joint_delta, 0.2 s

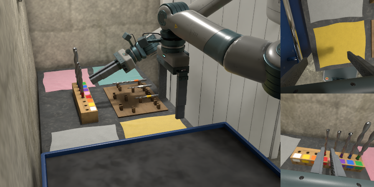R joints 48 25 -73 90 -5 -50 70, 790 -51 914, 86 23 -45, 25 -97 -1, 18. L joints 54 47 -60 115 69 -101 74, 531 263 954, 0 0 -100, 25 -97 0, 128. Torso joints 816. Camera 656 1120 1378, -4 -91 -41, -100 4 -1

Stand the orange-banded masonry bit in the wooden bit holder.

R558543470573681411436502 L500500500499500500500500
